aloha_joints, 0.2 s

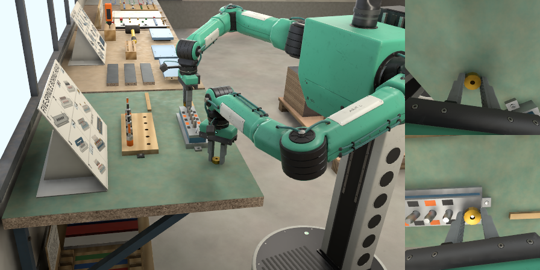R joints 98 82 -107 122 -94 82 -134, 442 -423 71, 0 0 -100, -11 -99 0, 29. L joints 75 8 -89 98 75 -90 127, 482 -82 17, 0 0 -100, 61 -79 0, 28. Torso joints 621. Base. Camera 1015 911 675, -39 -80 -46, -91 42 4
[1.314, 0.147, -1.562, 1.708, 1.311, -1.577, 2.213, 0.26, 1.715, 1.424, -1.870, 2.124, -1.635, 1.429, -2.330, 0.26, 0.621, 0.000, 0.000, 0.000]

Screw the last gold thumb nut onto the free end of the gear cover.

[1.314, 0.146, -1.561, 1.706, 1.313, -1.578, 2.211, 0.16, 1.712, 1.424, -1.873, 2.121, -1.639, 1.426, -2.332, 0.00, 0.620, 0.000, 0.000, 0.000]
